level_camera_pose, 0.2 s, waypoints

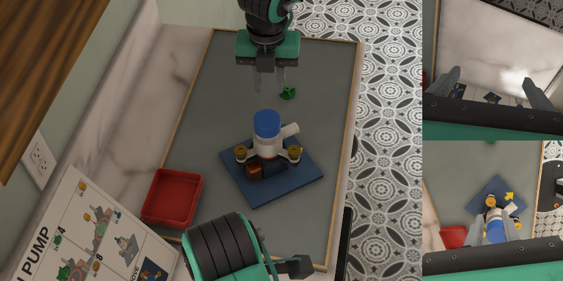R 31 781 743, 1 100 -1, 99 -1 -17, 31. L -46 770 287, 0 100 0, -11 0 -99, 110. Base. Camera 980, -8 78 62, 99 10 0
R508695436501600499599499483031 L488692322500600500489500401110 B500500500

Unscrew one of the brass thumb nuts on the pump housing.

R507701436501600500593499464031
